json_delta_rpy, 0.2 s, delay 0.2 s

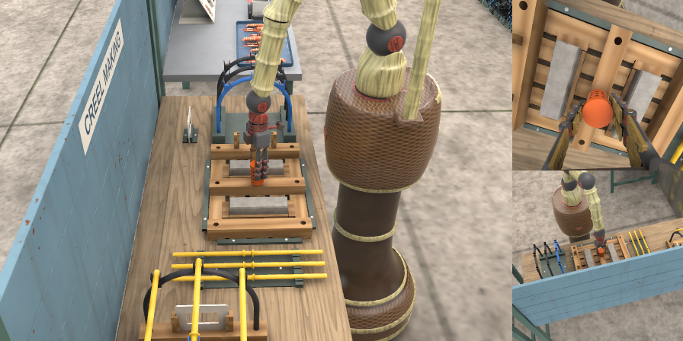R 453 133 108, 0 0 -100, -36 93 0, 49. Base. Camera 532 1703 1324, -4 -79 -61, -100 4 1

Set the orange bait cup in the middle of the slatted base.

{"arm": {"position": {"x": 0.2, "y": 0.1, "z": 0.8}, "rotation": {"roll": -0.1, "pitch": 0.1, "yaw": -18.1}, "grip": 0.33}}
